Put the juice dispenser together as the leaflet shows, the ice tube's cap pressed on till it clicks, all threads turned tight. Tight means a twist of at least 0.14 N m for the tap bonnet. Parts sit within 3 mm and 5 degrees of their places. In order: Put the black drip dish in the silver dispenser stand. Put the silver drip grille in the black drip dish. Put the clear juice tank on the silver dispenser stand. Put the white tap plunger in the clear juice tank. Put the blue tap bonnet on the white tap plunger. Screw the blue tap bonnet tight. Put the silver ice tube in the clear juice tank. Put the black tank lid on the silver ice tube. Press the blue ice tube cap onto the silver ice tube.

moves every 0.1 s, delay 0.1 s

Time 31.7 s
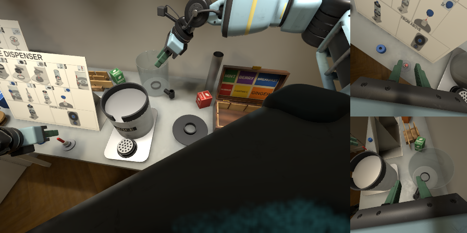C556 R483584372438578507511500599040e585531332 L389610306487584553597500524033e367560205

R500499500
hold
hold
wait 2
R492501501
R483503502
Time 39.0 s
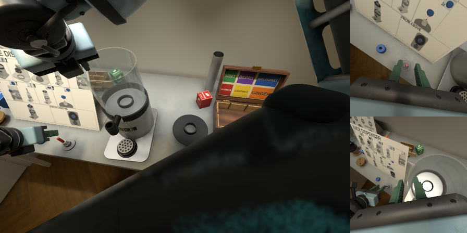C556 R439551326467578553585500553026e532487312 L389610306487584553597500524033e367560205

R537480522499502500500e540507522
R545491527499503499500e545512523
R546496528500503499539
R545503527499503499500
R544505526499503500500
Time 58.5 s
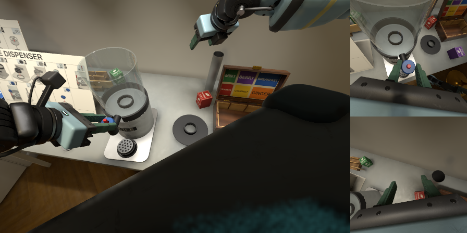C556 R524568374478581555593500537065e608522318 L452583302542578547575500434035e373523226

L500500501500524500500
L501500501501526500500e496528503
L501500500501529500500e498540508
L500500500501530500500
L500500500501526499500
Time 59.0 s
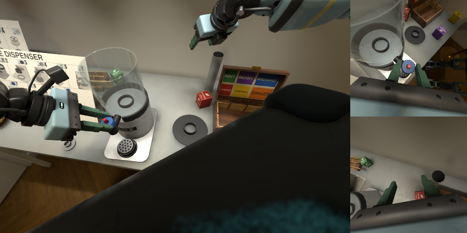C556 R523569374478581555593500537065e608522319 L452584302559578520533500405035e372537230

L501499500500519500500
L501499500501510500500
hold
hold
L500500501500490500510
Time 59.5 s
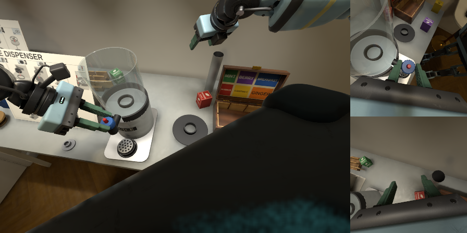C556 R523569374478581555593500537065e608522319 L453583302562578509515499401035e374539233

L500500502500480500500
L500500501501476500500e494479484
L500500500500475500500e499466489
L499500500500474500500e502461491
L499501500500475500500e505465495
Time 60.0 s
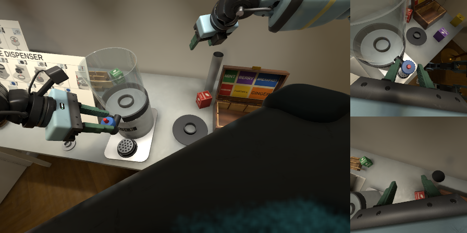C556 R523569374478581555593500537065e608522319 L452584303552578535556500417045e372527227

L499500501499476500500
L499501501499476500500e507478503
L499501500499476500500
L499500500499476500500
L499501500500473500500e507500514
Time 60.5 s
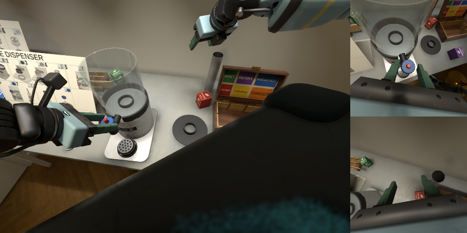C556 R523569375478581555593500537065e608522319 L452584303532578554586500449045e375518229

L499500501500470501500
L498499502500467501500
L498499501500462500500e523499536
L498501500500457500500
L498500500500455501500e542494547
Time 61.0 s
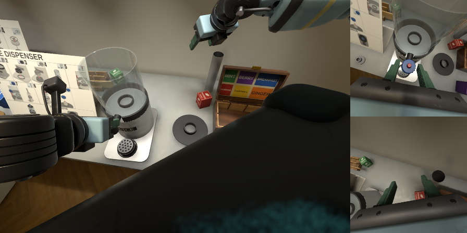C556 R523569374478581555593500537065e608522319 L451583303491578562599500514045e386517245

L498500500500457501500
L499500499500465500500
L499501498499476500487e524500519
L499500499499488500500
L500500500500500500500
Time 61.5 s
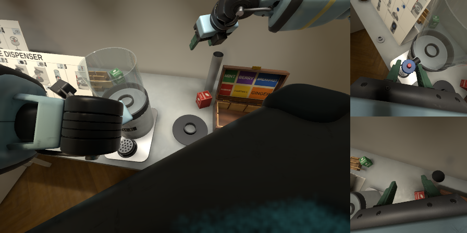C556 R523569374478581555593500537065e608522319 L451584303460578549577500563036e401516259

L500501500500512500494
L500501500500521500500
L501501500500530500500e472499475
L501501500500537500500
L502502500500539500500
